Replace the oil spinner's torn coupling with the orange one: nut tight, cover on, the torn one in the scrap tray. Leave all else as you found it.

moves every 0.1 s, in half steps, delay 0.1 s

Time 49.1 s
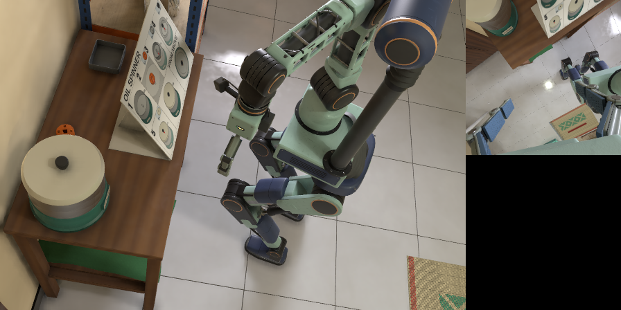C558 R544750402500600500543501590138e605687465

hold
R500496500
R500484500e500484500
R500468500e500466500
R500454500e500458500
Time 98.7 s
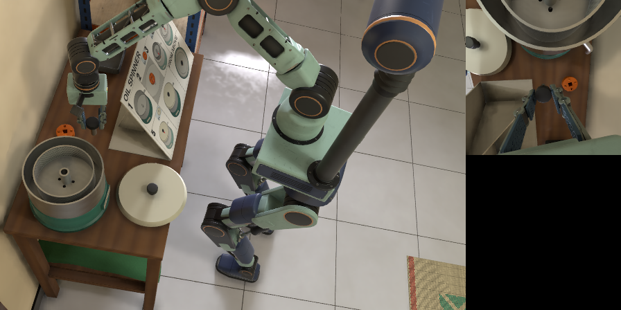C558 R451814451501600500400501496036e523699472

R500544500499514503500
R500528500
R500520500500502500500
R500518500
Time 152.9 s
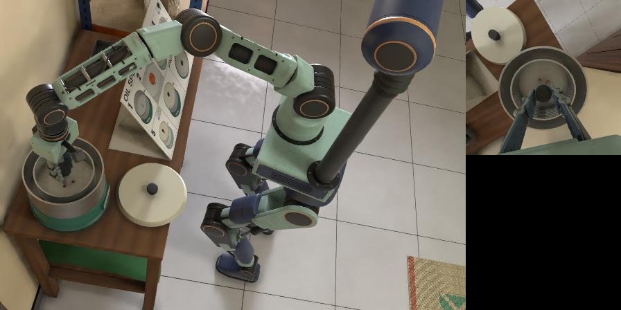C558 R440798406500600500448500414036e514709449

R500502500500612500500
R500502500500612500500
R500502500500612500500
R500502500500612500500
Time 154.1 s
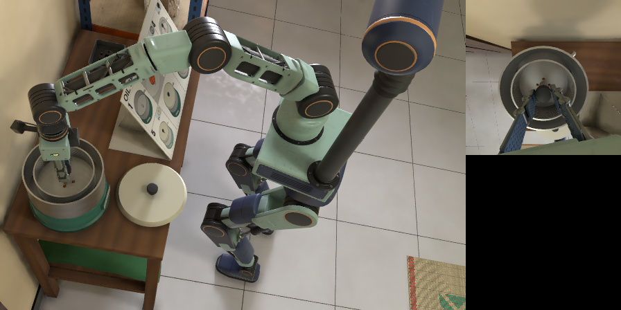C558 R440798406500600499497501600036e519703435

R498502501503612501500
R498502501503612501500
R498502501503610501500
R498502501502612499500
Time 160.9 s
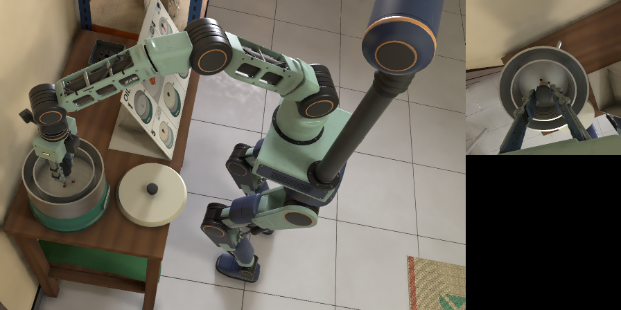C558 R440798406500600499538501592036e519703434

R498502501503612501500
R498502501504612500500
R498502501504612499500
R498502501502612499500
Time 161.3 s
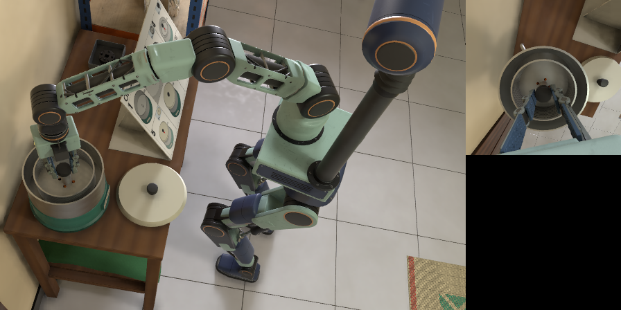C558 R440799405500600499595501530036e521702429

R498502501502612499500
R498502501502610499500
R498502501502592499500
R498502501502564499500
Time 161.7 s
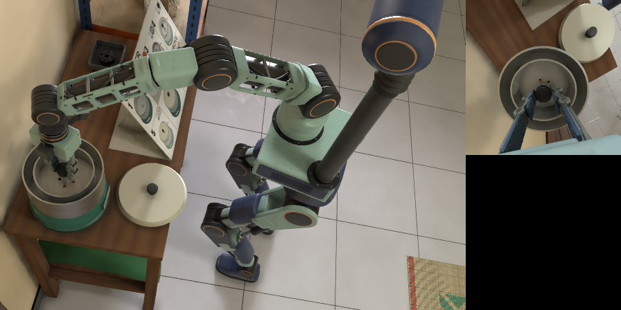C558 R440799405500600500587500450036e522703423

R498502501502534499500
R498502501500514500500
R498502501500502500500
hold
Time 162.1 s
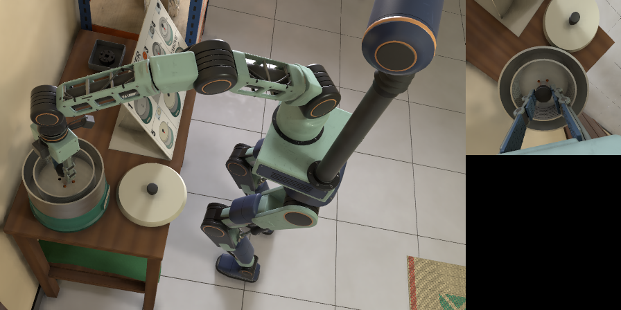C558 R440799405500600500573500431036e523704421

R498502501500498500511
hold
hold
R502500499
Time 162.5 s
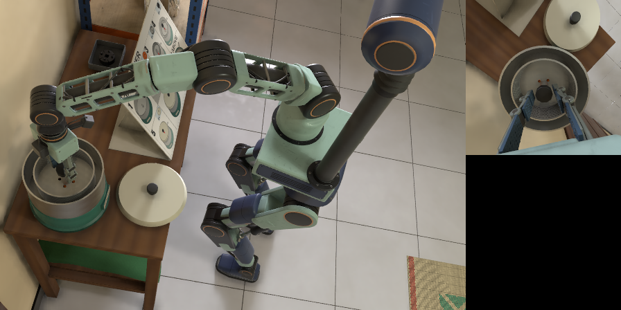C558 R440799406500600500573500431047e522704421

R502500499500498500500
R500500500500474500500
R500500500500444500500
R500500500500416500500
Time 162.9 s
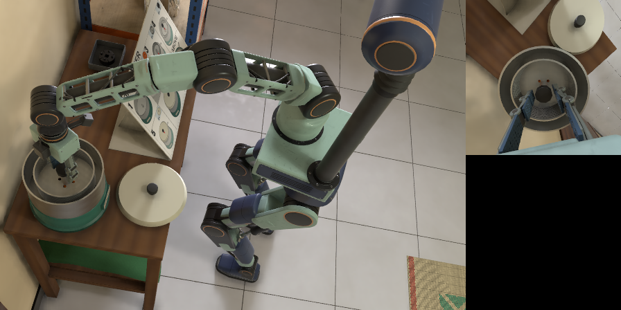C558 R440799406500600500582500443047e522704422

R500500500499398498500
R500500500499390498500
R500500500500388500500
R500500500500388500500
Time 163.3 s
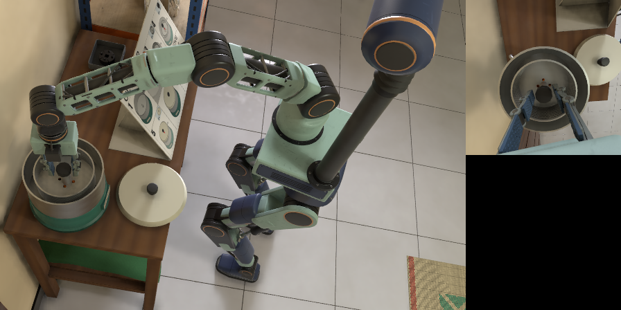C558 R440799406500600500599500516047e521703426

R500500500499388498500
R501500502499388498500
R500500500500388500500
R500498500498388501500
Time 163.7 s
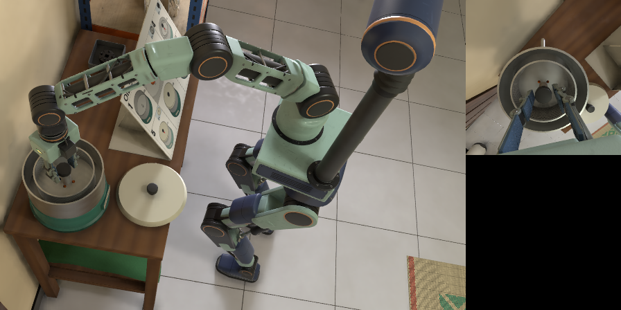C558 R440799406500600500552500585047e520703431

R500500500499388498500
R500500500499388498500
R500502500499388498500
R501500502500388500500
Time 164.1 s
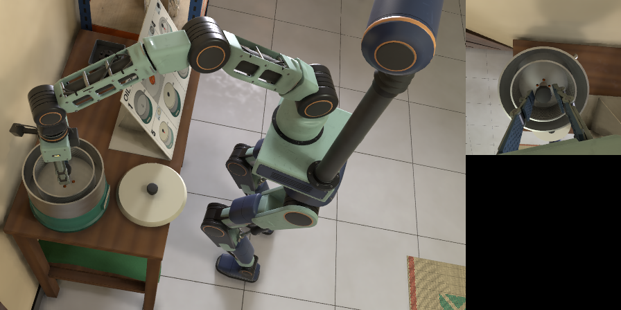C558 R440799406500600500469500595047e519704436

R500500500500388500500
R499498498500388500500
R500500500499388498500
R502500499499388498500
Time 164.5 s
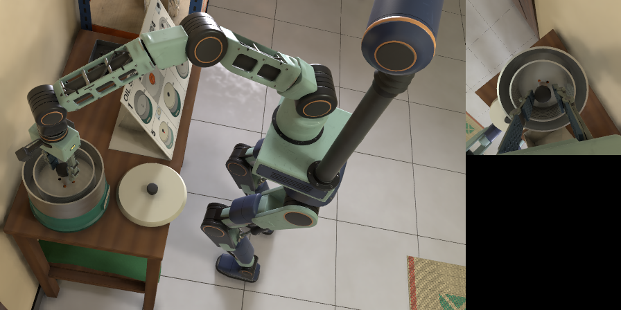C558 R440799406500600500408500539047e517705440

R500502500500386500500
R500500500500386500500e491512529
R500500500500388500500
R499500503497388499500
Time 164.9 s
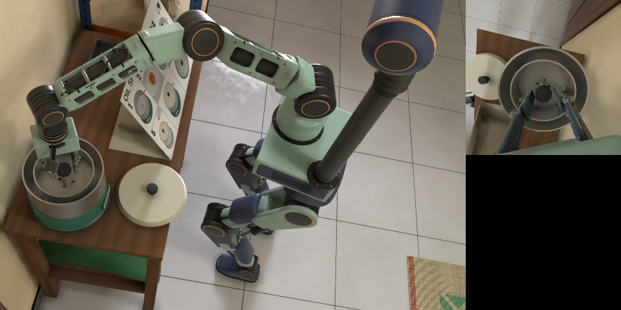C558 R440798406500600501410500455047e515707446

R500500500499390498500
R500500500500410500500
R500500500500436500460
R500500500500464500460
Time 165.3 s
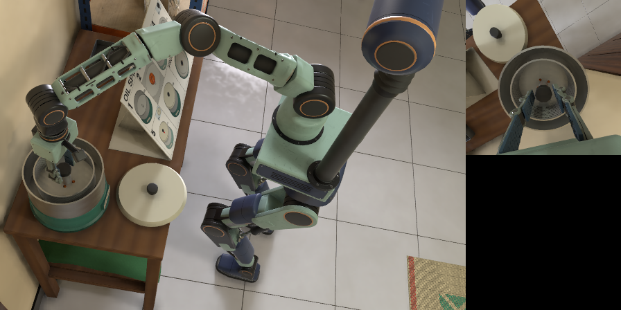C558 R440799406500600500464500407047e514710450

R500500500498488501460
R503500501500498500490
R503500501500500500490
R503500501500502500490
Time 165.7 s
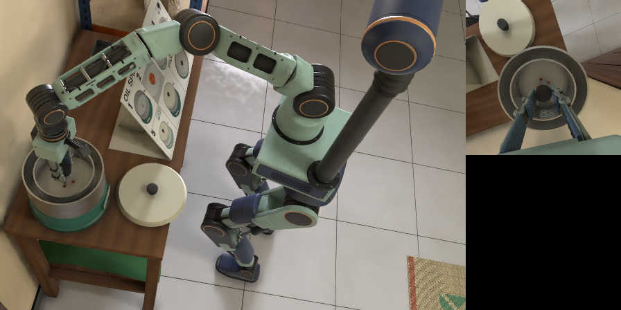C558 R440799406500600500475500403036e514710450

hold
R501500502500526500500
R501500502500556500500
R500500500500584500500
R502500499500604500500
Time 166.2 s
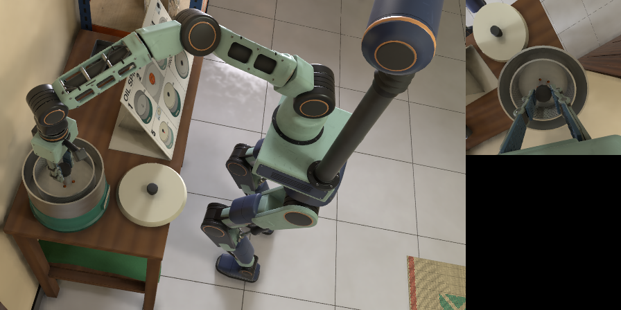C558 R440799406500600500455500411036e514709449

R500500500500612500500
R500502500500612500500
R500502500500612500500
R500502500502612499500
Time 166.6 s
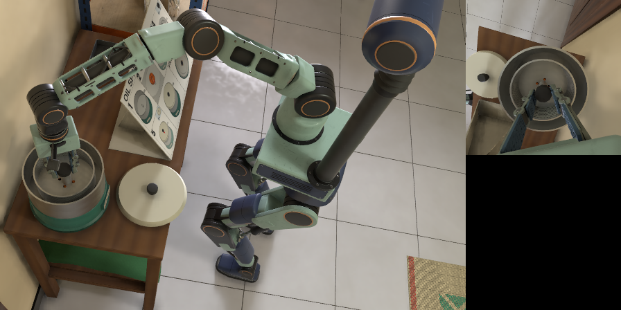C558 R440799406500600500404500471036e516707445

R499502498502612499500
R499502498502612499500
R497502499500612500500
R497502499500612500500
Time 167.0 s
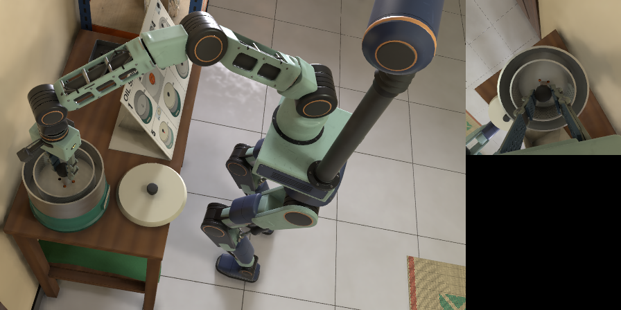C558 R440799406500600500416500554036e517705440

R497502499501612502500
R497502499503612501500
R498502501503612501500e505500483
R496502501503612501500
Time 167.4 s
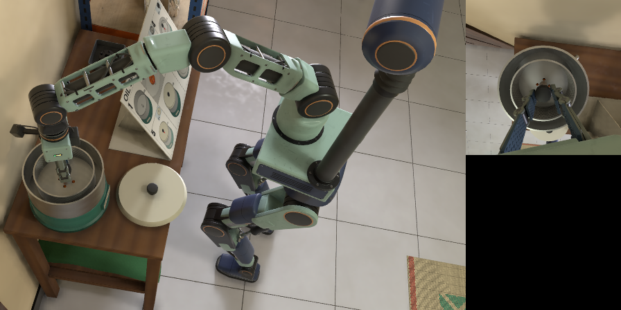C558 R441799406500600499486501599036e519703435

R496502501503614501500
R496502501503612501500
R496502501503610501500
R496502501503612501500
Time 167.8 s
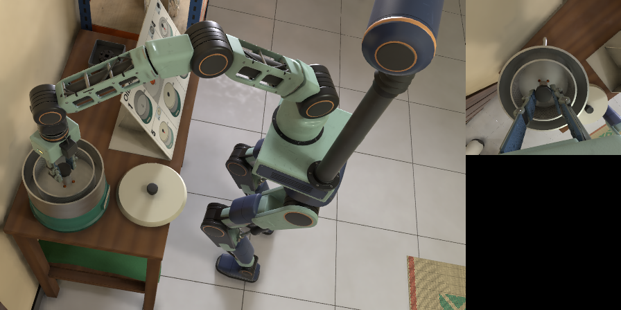C558 R441799405500600499566501575036e520703432

R497502503502612499500
R497502503502614499500
R499502503502612499500
R499502503502610499500
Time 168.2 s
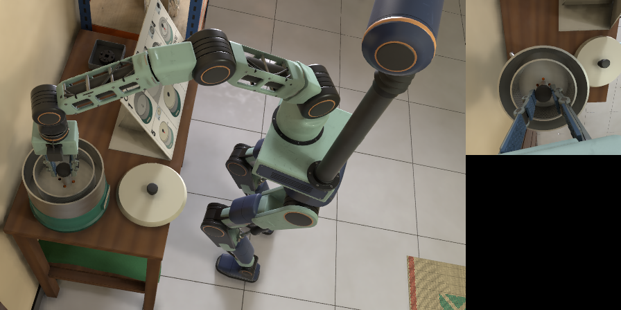C558 R440799405500600499600500499036e522703426

R499502503502592499500
R499502503502566499500
R499502503502536499500
R499502503502512499500
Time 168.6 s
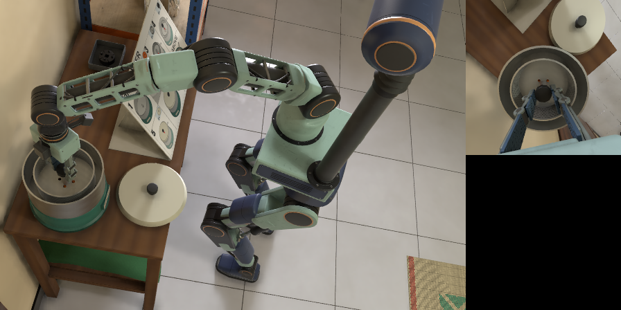C558 R440799405500600499577500436036e523703422

hold
hold
R499502503500498500511
hold
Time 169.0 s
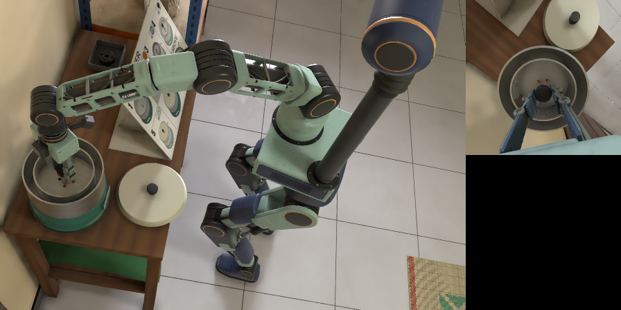C558 R440799405500600500573500431036e522704421

hold
hold
R501500497500488500500
R502500499500460500500
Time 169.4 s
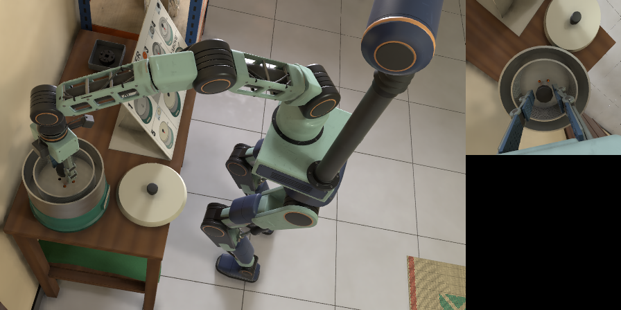C558 R440799406500600500573500432047e522704422

R500500500500430500500
R500500500500406500500
R500500500500392500500
R500498500499388498500
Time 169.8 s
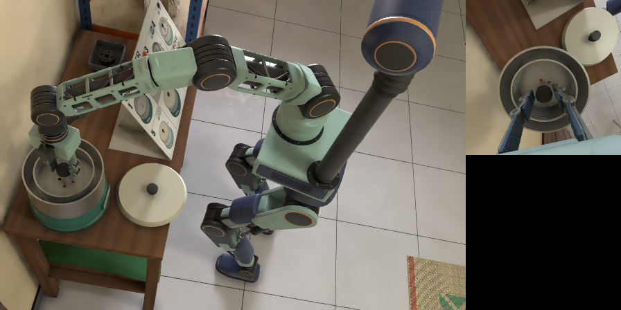C558 R440799406500600500597500474047e522703424

R500498500499388498500
R500500500500388500500
R500500500500388500500
R500500500499388498500
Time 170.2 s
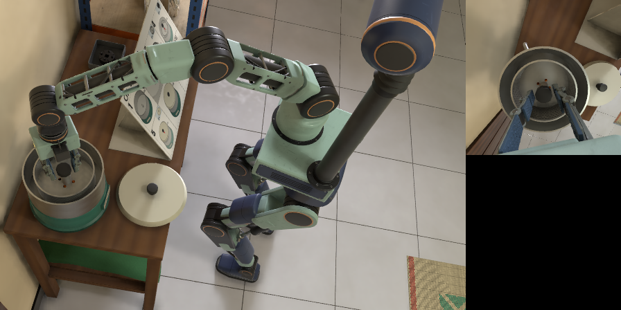C558 R440799406500600500583500556047e520703429

R501500502499388498500
R500500500500388500500
R500500500500388500500
R500502500499390498500
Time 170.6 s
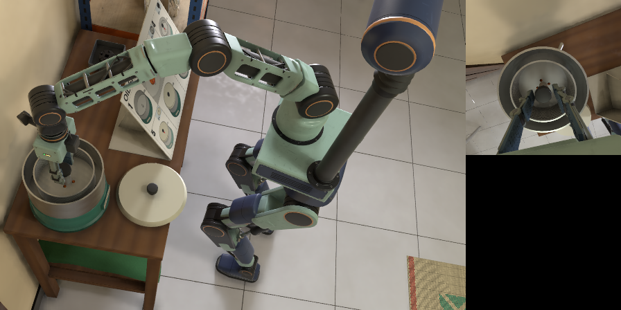C558 R440799406500600500511500599047e519703434

R500502500499388498500
R500500500500386500500
R500498500500388500500
R500500500499388498500
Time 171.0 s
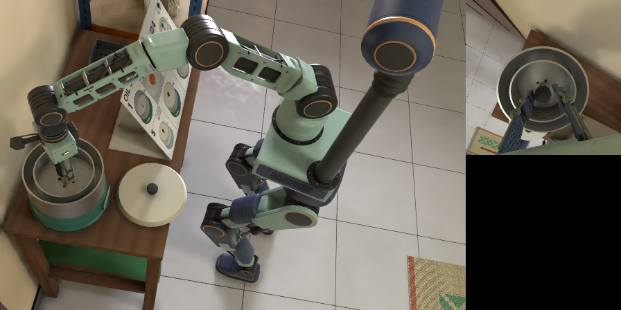C558 R440799406500600500432500574047e518704439

R500500500499390498500
R500500500498390501500
R502500499498388501500
R500500500500386500500
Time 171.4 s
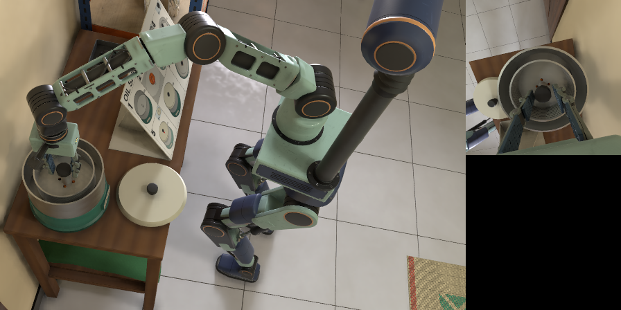C558 R440799406500600500400500497047e516706444

R500500500500388500500e490514525
R500500500500390500500
R501502502500398500500
R502500499500422500500
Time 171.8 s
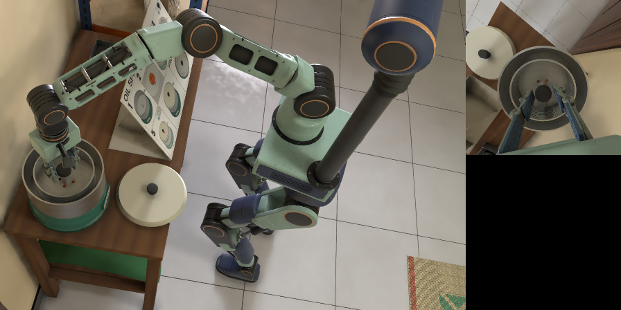C558 R440799406500600500437500422047e514709449

R500500500499450498460
R500500500499476498460
R500502500500494500460
R501500502501500502463
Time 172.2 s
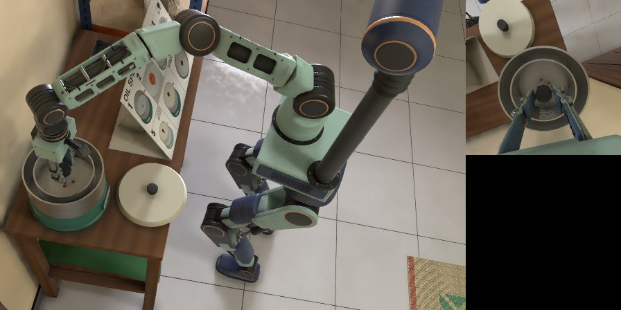C558 R440799406500600500474500403037e514710450

hold
hold
R500500500500512500500
R500500500500542500500
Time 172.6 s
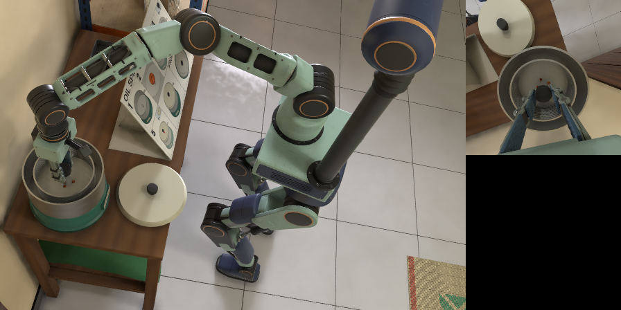C558 R440799406499600500474500403036e514710451

R500500500500570500500
R500500500500594500500
R500500500500606500500
R500500500500612500500
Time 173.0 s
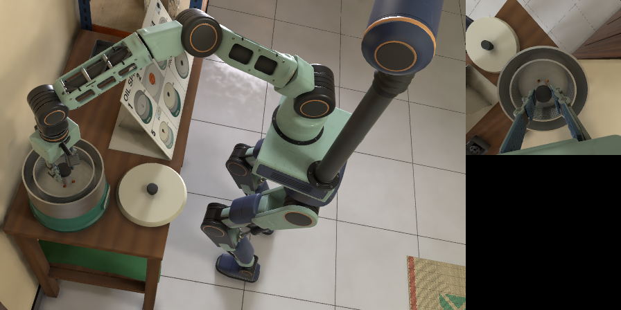C558 R440799406500600500432500427036e515708448

R500500500502612499500
R500500500502612499500
R500500500502612499500
R500500500500612500500
